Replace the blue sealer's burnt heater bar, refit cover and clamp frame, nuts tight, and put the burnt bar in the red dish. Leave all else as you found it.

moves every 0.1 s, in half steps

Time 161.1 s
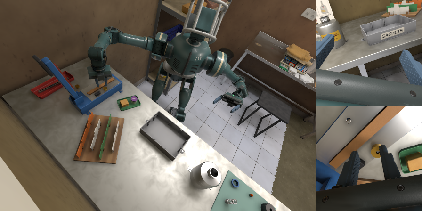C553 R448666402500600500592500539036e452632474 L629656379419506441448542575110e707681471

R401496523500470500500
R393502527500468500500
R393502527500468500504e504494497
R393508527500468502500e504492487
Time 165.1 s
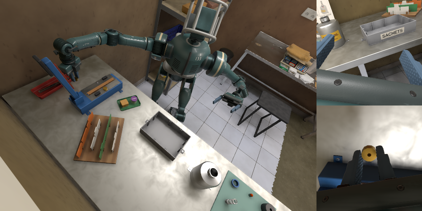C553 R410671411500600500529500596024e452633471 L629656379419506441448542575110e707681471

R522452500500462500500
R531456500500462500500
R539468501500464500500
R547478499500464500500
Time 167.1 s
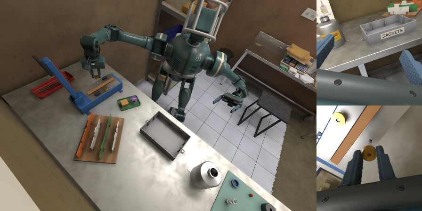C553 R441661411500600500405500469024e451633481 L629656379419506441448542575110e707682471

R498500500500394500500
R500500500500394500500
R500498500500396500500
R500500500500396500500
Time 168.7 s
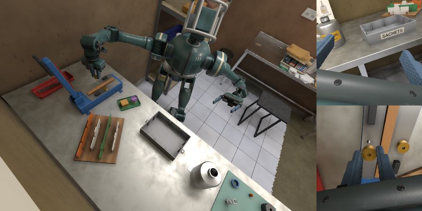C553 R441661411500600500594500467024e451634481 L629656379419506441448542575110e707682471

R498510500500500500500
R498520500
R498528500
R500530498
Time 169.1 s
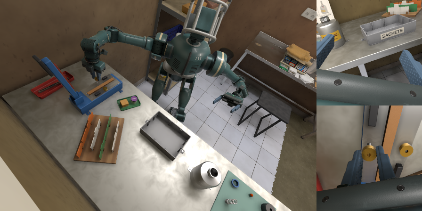C553 R441665411500600500594500467024e450635482 L629656379419506441449542575110e707682471

R500524500
R500518500
R500514500
R500512500
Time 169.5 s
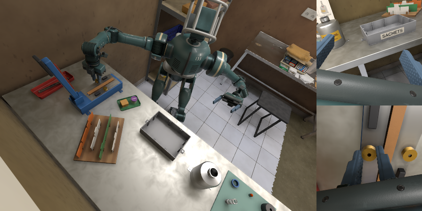C553 R440670411500600500594500467024e450637482 L629656379419506441449542575110e707681471

R500512500
R500510500
hold
hold
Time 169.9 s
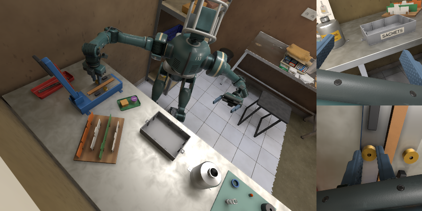C553 R441671411500600500594500467024e450637483 L629656379419506441449542575110e707681471

R498504500500546500500e500494502
R498504500500592500500
R498504500500612500500
R498504500500612500500
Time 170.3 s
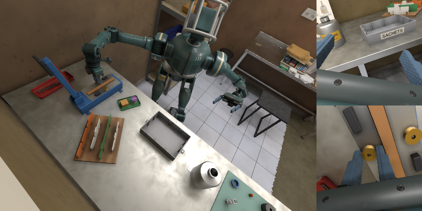C553 R441671411500600500558500418024e450637483 L629656379419506441448542575110e707681471

R498504500500614500500
R498504500500614500500
R498504500500616500500
R498504500500616500500e500494502
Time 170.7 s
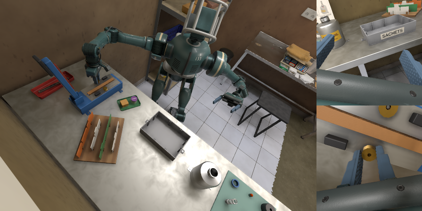C553 R441671411500600500479500402024e450637483 L629656379419506441448542575110e707681471

R498504500500616500500
R500504500500614500500
R498504500500614500500
R498504500500614500500
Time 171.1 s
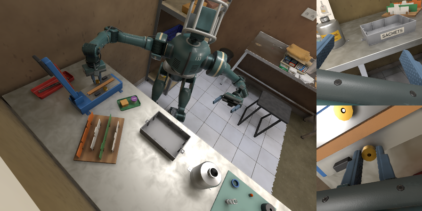C553 R441671411499600500413500450024e450636483 L629656379419506441448542575110e707681471

R498504500500614500500
R498504500500612500500
R498504500500614500500e501496504
R498504500500616500500
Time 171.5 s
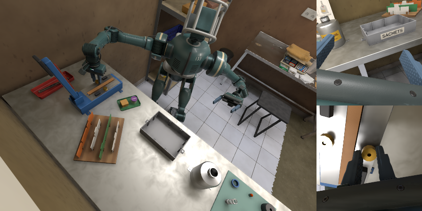C553 R441671411499600500404499529024e450636483 L629656379419506441448542575110e707681471

R498504500500616500500
R498504500500614500500
R498504500500612500500
R498504500500614500500
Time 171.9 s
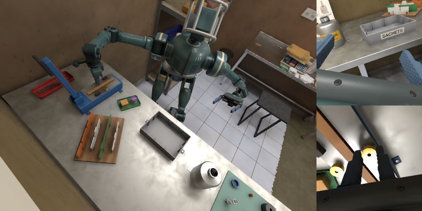C553 R441671411500600500447499585024e450637483 L629656379419506441448542575110e707681471

R498504500500616500500e500496502
R498504500500614500500
R498504500500614500500
R498504500500614500500
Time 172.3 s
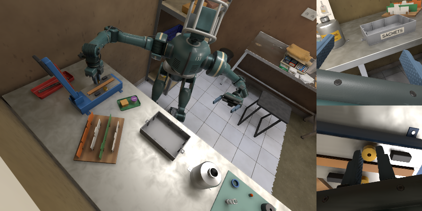C553 R441671411500600500537500593024e450636483 L629656379419506441449542575110e707681471

R498504500500614500500
R498504500500614500500
R498504500500614500500e501496504
R498504500500606500500
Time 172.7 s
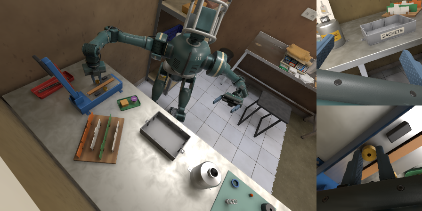C553 R441671411500600500593500536024e450636483 L629656379419506441448542575110e707681471

R498504500500568500500
R498504500500528500500
hold
hold
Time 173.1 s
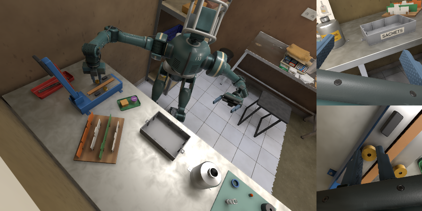C553 R441671411500600500599500516024e450636483 L629656379419506441448542575110e707682471

R498504500500454500510
R498504500500408500509
R498504500500386500500
R500500500498386500500
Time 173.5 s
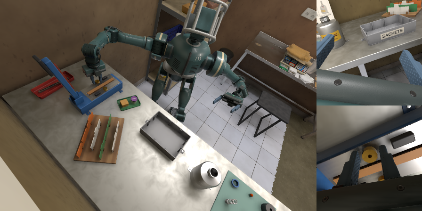C553 R440672411500600500569500572033e450637483 L629656379419506441449542575110e707682471

R502498500498386500500e500494500
R500500500500388500500
R500498500500386502500
R500500500500386500500
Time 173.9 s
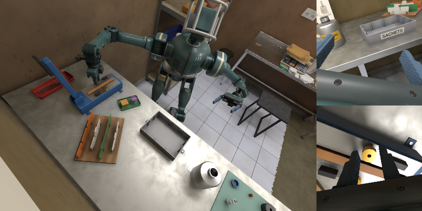C553 R440672411500600500494500600033e450636483 L629656379419506441449542575110e707681471

R500500500500388500500
R500500500500386500500
R500500500500384500500
R500500500500386500500e500496502
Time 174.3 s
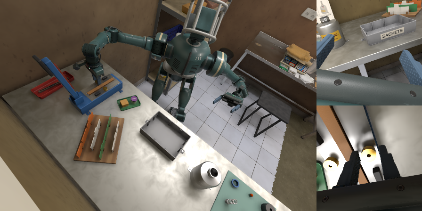C553 R440672411500600501422500562033e450637483 L629656379419506441449542575110e707681471

R500500500500386500500
R500500500498386500500
R500502500500386500500
R500500500500388500500
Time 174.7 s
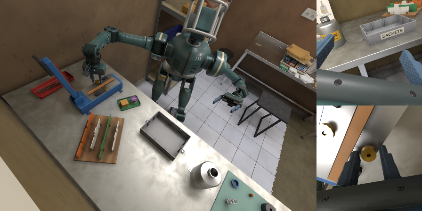C553 R440672411500600500400500495033e450637483 L629656379419506441449542575110e707681471

R500500500500386500500
R500500500500388500500e501498504
R500500500500386500500
R502498500500384500500
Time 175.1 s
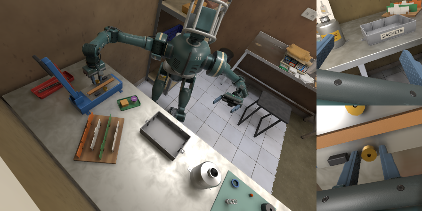C553 R441672411499600500445500416033e450637483 L629656379419506441448542575110e707681471

R500500500500384500500
R500500500500388500500
R500500500500388500500e500496502
R500500500500386500500
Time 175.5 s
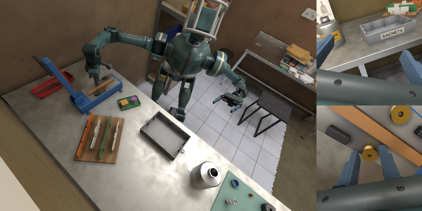C553 R441672411500600500514500401033e450637483 L629656379419506441449542575110e707681471

R500500500500386500500
R500502500500386500500
R500500500500386500500
R500500500500400500467
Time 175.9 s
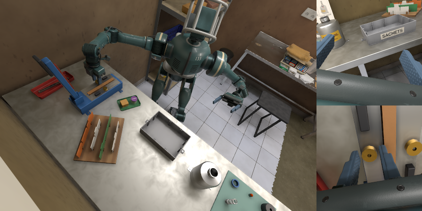C553 R441672411500600500588500452032e450637483 L629656379419506441449542575110e707681471

R500500500500480500500
R500500500500562500500e501496504
R500500500500606500500
R500500500500614500500
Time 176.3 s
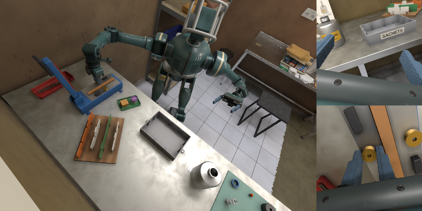C553 R441672411500600500560500420023e450637483 L629656379419506441448542575110e707681471

R500500500500614500500
R500500500500614500500
R500500500500614500500e500496502
R500500500500614500500
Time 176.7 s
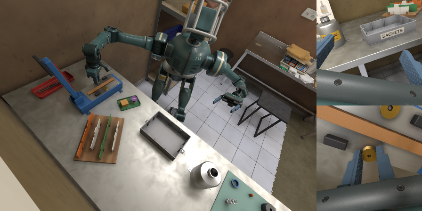C553 R441672411499600500481500402023e450637483 L629656379419506441449542575110e707681471

R500500500500614500500
R500500502500614500500
R500500502500616500500
R500500502500614498500
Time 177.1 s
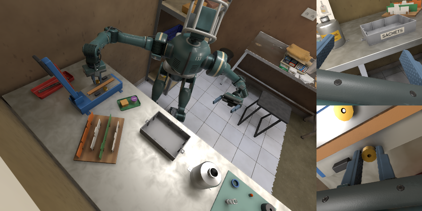C553 R441672411499600500420499439023e450637483 L629656379419506441449542575110e707681471

R500500502500614498500e501496504
R500500502500614500500
R500500502502612500500
R500500502500612500500
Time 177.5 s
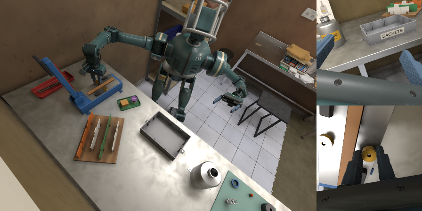C553 R441672411499600500404499528023e450637483 L629656379419506441448542575110e707681471

R500500502500614500500
R500500502500614498500e500496502
R500500502500616498500
R500500502500616498500
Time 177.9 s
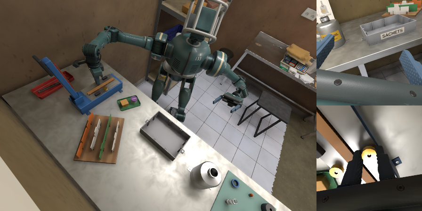C553 R441672411499600500456500590023e450636483 L629656379419506441448542575110e707681471

R500500502500614498500
R500500502500614498500
R500500500500612498500
R500500500500612498500e501496504
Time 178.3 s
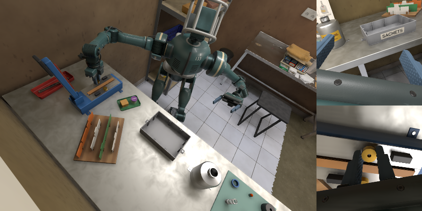C553 R441672411499600500528500596023e450637483 L629656379419506441449542575110e707681471

R500500500500612500500
R500500500500614500500
R500500500500614500500
R500500500500606500500
